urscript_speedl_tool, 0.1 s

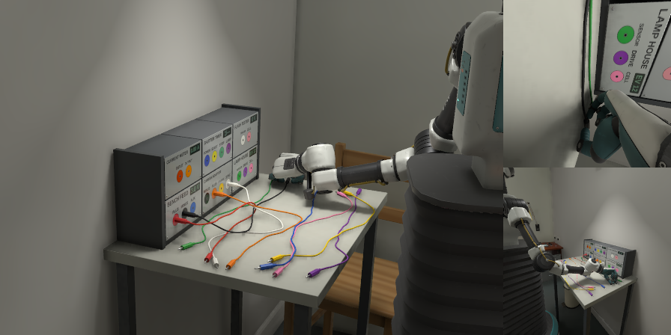R 124 618 1831, 15 60 78, -98 -4 21, 9, tips 17 29 106, 19 62 108, 6 43 66, -9 40 59, -21 41 53. Base. Camera 621, 1 30 95, 100 -2 0

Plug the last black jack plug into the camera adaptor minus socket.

speedl(in_tool([0.000, 0.000, 0.000, 0.00, 0.00, 0.00]), a=5)
rq_move(236)
set_thumb([-0.005, 0.021, 0.000])
set_index([-0.005, -0.031, -0.002])
set_middle([0.000, 0.000, 0.038])
set_ring([-0.005, 0.000, 0.035])
set_little([-0.001, -0.010, 0.029])
set_base([0.000, 0.000, 0.00])
